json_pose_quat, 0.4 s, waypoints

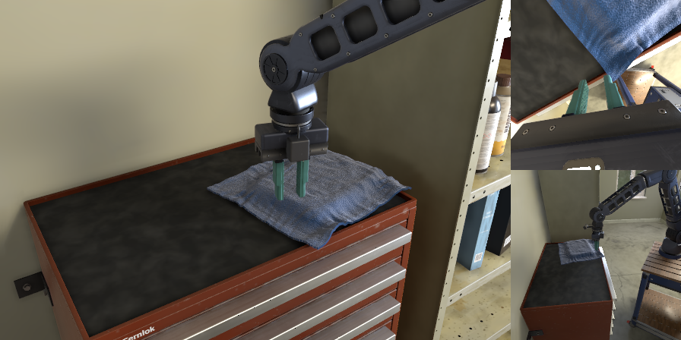R 596 504 1072, 0 1 -100, 30 -95 0, 27. Camera -139 513 1496, 88 6 -46, 6 -100 -2
{"arm": {"position": [0.596, 0.504, 1.072], "rotation": [0.002, -0.988, -0.152, -0.002], "gripper": 0.027}}

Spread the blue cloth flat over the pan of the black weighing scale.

{"arm": {"position": [0.529, 0.495, 1.132], "rotation": [0.000, -0.988, -0.152, 0.001], "gripper": 0.077}}
